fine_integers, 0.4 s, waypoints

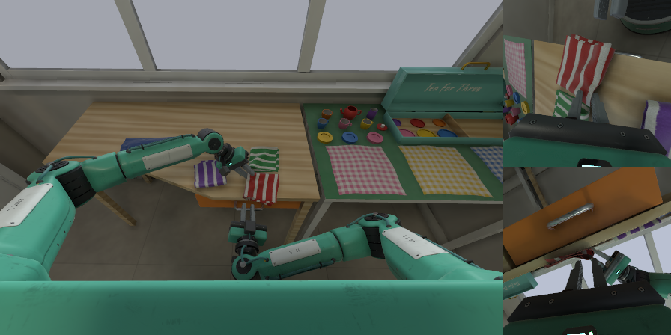R 442 12 765, 98 0 -18, 4 97 23, 18. L 582 11 771, -3 -58 -81, 0 81 -58, 18. Base. Head 0 52. Camera 130 0 1394, 61 0 -79, 0 -100 0
44240,1249,76486,2057,17425,1665,1844,58247,1121,77143,-148,-29596,9506,1837,0,0,0,-18,9072

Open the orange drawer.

43061,1311,75872,4472,17724,3400,1844,58302,1419,77632,-124,-29562,9442,1832,10,1,-1,-18,9072
